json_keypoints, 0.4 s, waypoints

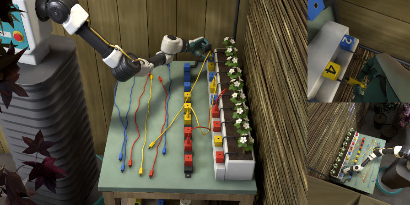R 400 -695 147, -8 -92 -39, 100 -8 -1, 2, tips 17 34 108, 19 57 108, 7 45 63, -10 43 56, -22 41 51. Base. Camera -1200 -974 1242, 71 26 -65, 31 -95 -4
{"arm": {"points": [409.6, -584.8, 193.7, 389.4, -694.0, 146.9, 411.1, -695.8, 146.8], "thumb": [17.4, 33.8, 108.4], "index": [18.6, 56.5, 108.1], "middle": [6.7, 44.7, 62.5], "ring": [-10.1, 42.5, 56.0], "little": [-21.7, 41.3, 51.0]}, "base": [0.0, 0.0, 0.000]}

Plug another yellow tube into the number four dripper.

{"arm": {"points": [416.4, -590.6, 181.8, 396.2, -698.7, 132.6, 416.3, -700.3, 132.1], "thumb": [20.4, 58.9, 90.1], "index": [23.6, 35.1, 91.9], "middle": [6.7, 44.8, 62.4], "ring": [-10.5, 42.1, 56.5], "little": [-21.3, 41.3, 51.0]}, "base": [-0.2, -0.1, 0.000]}
